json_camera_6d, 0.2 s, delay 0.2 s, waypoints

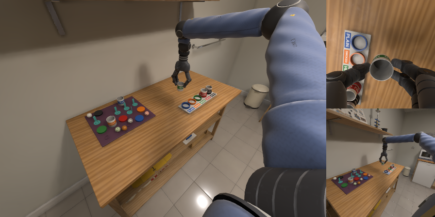R 135 -188 946, 1 77 64, -75 -42 51, 44, tips 0 -33 177, 15 33 178, -15 33 178. Base. Head -24 40. Camera 627, 0 -76 -64
{"arm": {"position": [0.135, -0.188, 0.946], "rotation": [-0.656, 0.489, -0.575, -0.754, -0.417, 0.507], "gripper": 0.044, "thumb": [0.000, -0.033, 0.177], "index": [0.015, 0.033, 0.178], "middle": [-0.015, 0.033, 0.178]}, "base": [0.000, 0.000, 0.000], "head": [-0.422, 0.695]}

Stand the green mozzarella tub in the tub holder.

{"arm": {"position": [0.189, -0.186, 0.946], "rotation": [-0.688, 0.473, -0.550, -0.725, -0.433, 0.536], "gripper": 0.029, "thumb": [0.000, -0.029, 0.176], "index": [0.015, 0.030, 0.177], "middle": [-0.015, 0.028, 0.177]}, "base": [0.000, 0.001, 0.000], "head": [-0.422, 0.694]}
